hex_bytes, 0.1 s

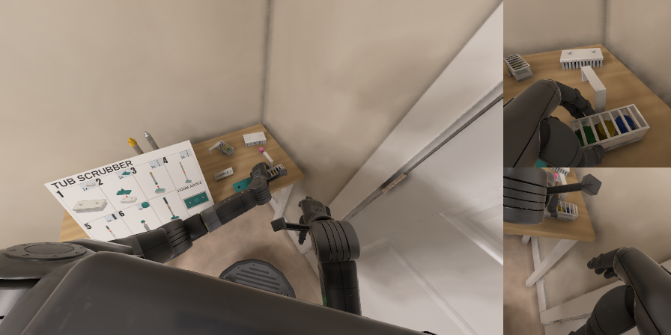R 159 527 188, 0 100 0, 21 0 98, 96, tips 15 -12 123, 21 106 124, 4 106 125, -13 107 122, -28 104 102. L 82 641 457, 46 80 39, 45 16 -88, 35, tips 15 -21 124, 24 -71 125, 6 -71 125, -10 -43 56, -22 -42 51. Base. Head 12 52. Camera 1436, 0 79 61, 100 0 0

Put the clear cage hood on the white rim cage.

8008008008008008000008008008008008008008008008008008008008008008007F37F080B79C7FB7BBC8E800800800800800800800800800800800800800800800800800800800800
